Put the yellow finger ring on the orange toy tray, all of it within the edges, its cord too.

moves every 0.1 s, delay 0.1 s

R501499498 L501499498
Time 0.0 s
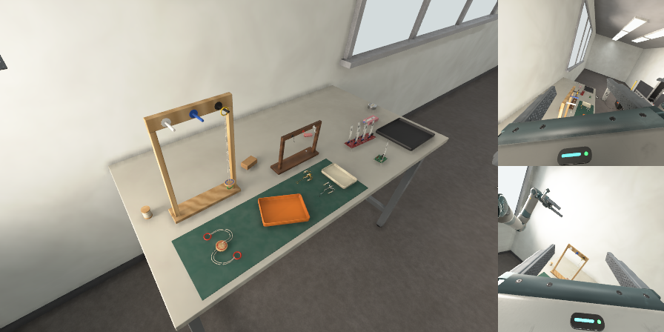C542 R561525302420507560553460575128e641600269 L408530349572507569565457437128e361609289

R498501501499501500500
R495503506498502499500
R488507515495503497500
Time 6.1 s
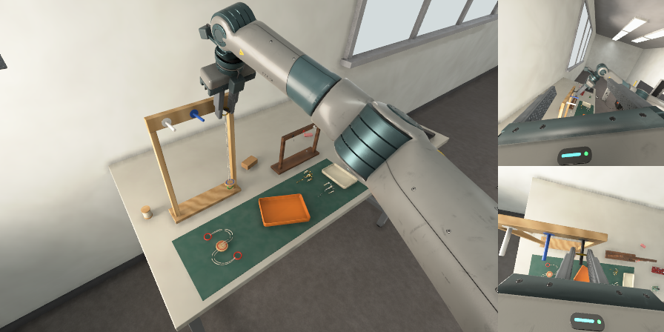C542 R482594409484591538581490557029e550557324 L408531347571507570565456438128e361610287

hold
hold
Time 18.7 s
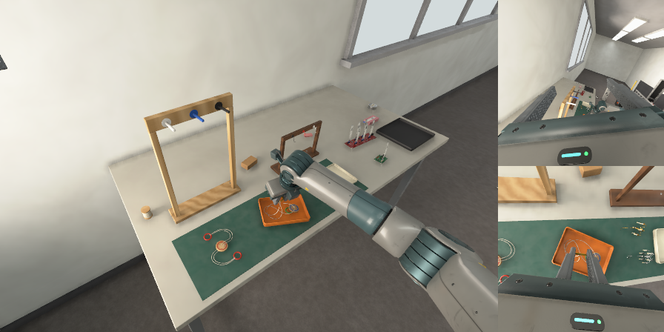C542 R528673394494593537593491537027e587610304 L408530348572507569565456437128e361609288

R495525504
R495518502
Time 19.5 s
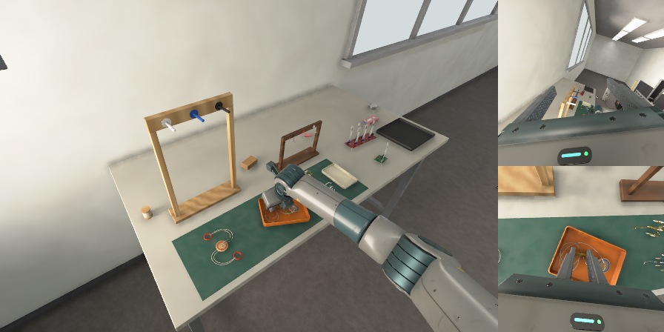C542 R525686397494592538592491538027e581614305 L407532348571507570565456438128e361610287

R501499499500500500511
hold
hold
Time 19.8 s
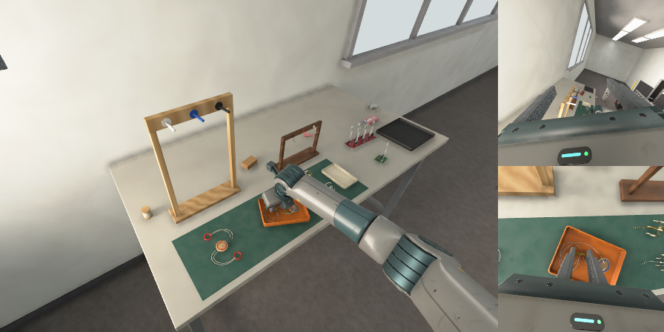C542 R525686397494592538592491538034e581614305 L407531348571507570565456438128e361610287

hold
R500496499
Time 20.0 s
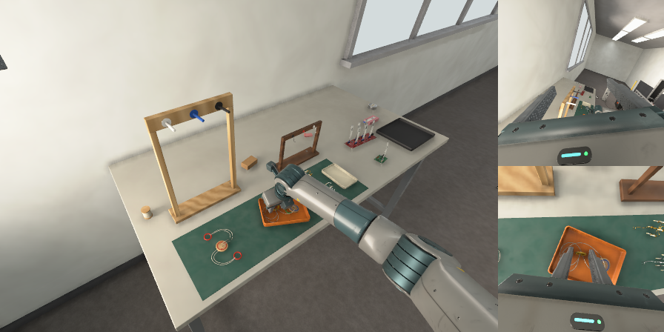C542 R525686397494592538592491538038e581614305 L407532348571507570565456438128e361610287

R500492499
R501485498
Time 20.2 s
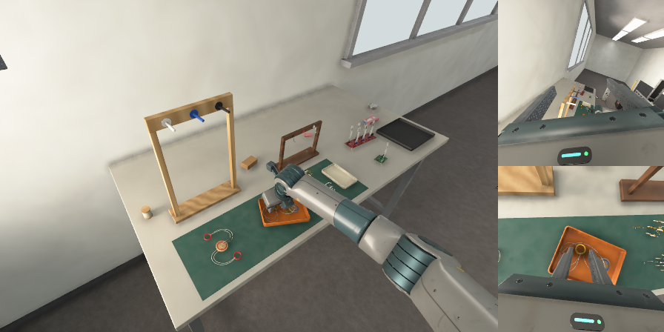C542 R525686397494592538592491538038e581614305 L407532348571507570565456438128e361610287

R501477497
R501468494500500500513
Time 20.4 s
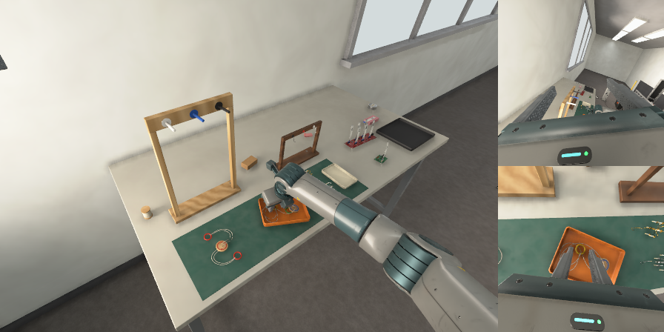C542 R525685397494592538592491538038e582614305 L407532348571507570565456438128e361610287

R502459492
R503453489500500500521
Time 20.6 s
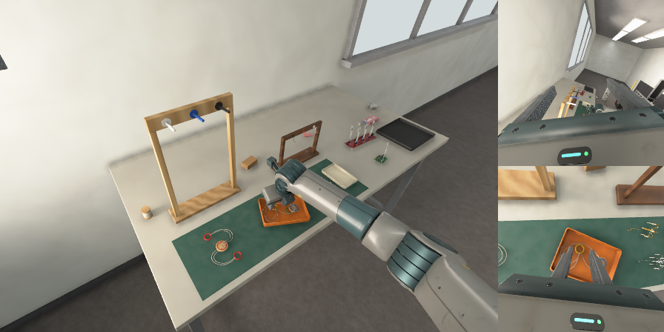C542 R525680397494592538592491538051e583612305 L407532348571507570565456438128e361610287

R503450487
R502453485500500500507
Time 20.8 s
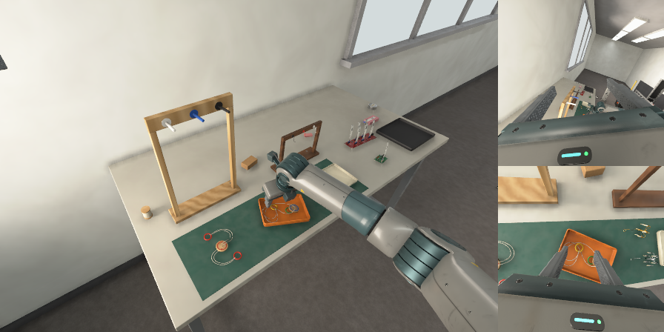C542 R525673395494592538592491538072e586610306 L407532348571507570565456438128e361610287

R503460485
R502468488
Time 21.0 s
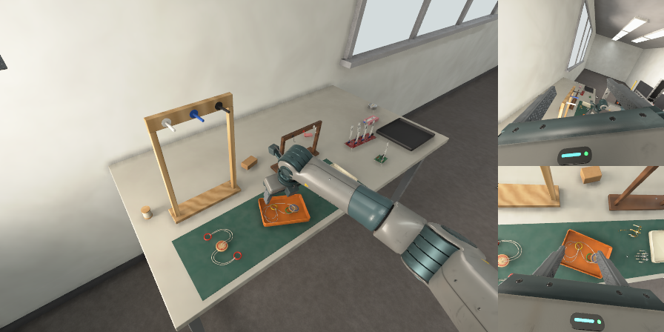C542 R525665393494592538592491538079e590608306 L407532348571507570565456438128e361610287

R502477490e504495502
R502484493
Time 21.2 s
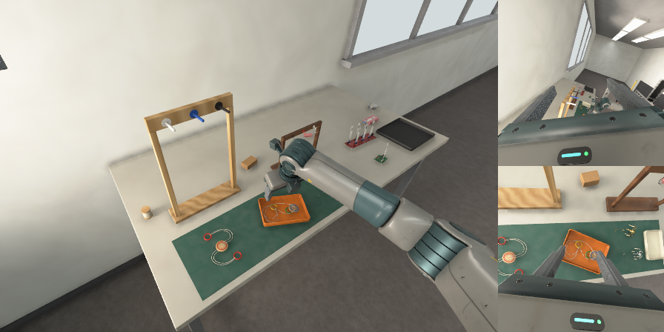C542 R526659391494592538592491538079e592606307 L407531348571507570565456438128e361610287

hold
hold
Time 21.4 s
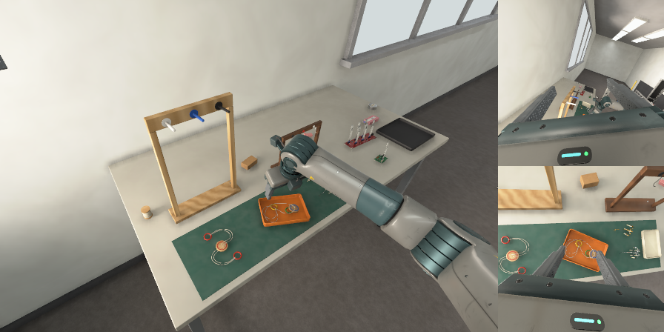C542 R526656390494592538592491538079e592605307 L407531348571507570565456438128e361610287

hold
hold
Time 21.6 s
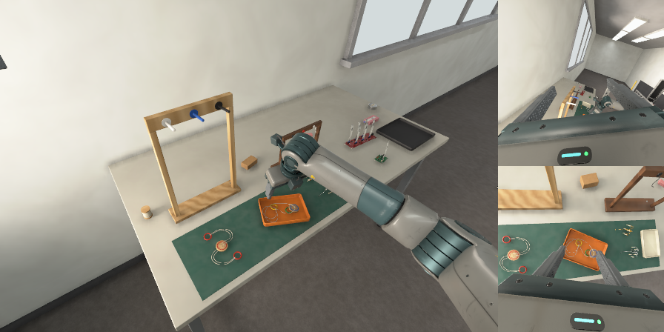C542 R526655390494592538592491538079e593605307 L407531348571507570565456438128e361610287

R500499499
hold
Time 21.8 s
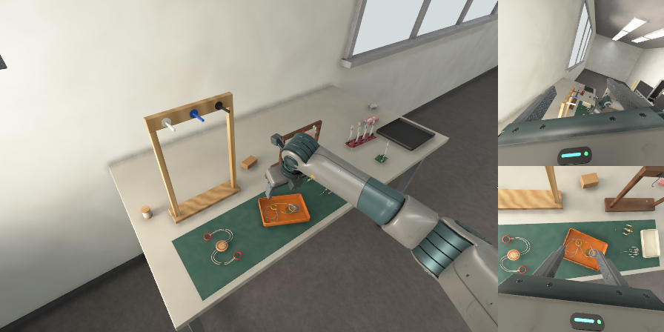C542 R526655390494592538592491538079e593605307 L407531348571507570565456438128e361610287

hold
hold
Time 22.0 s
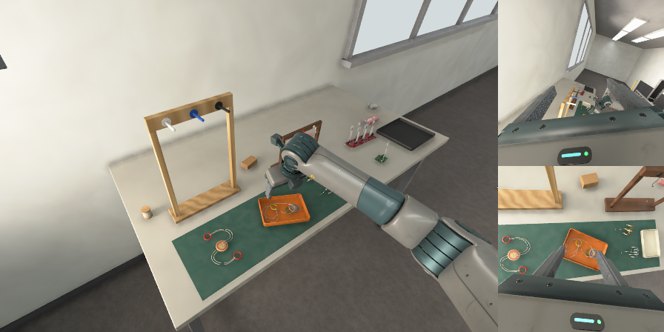C542 R526655390494592538592491538079e593605307 L407531348571507570565456438128e361610287

hold
hold
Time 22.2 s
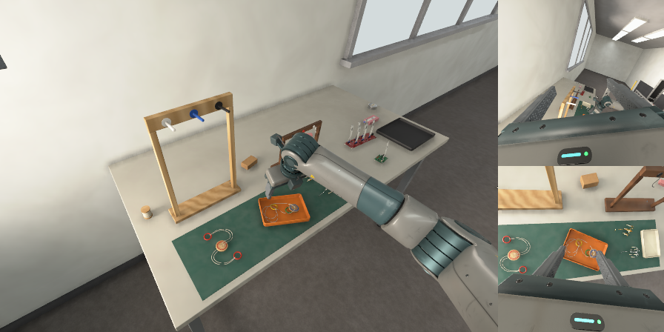C542 R526655390494592538592491538079e593605307 L407531348571507570565456438128e361610287

done
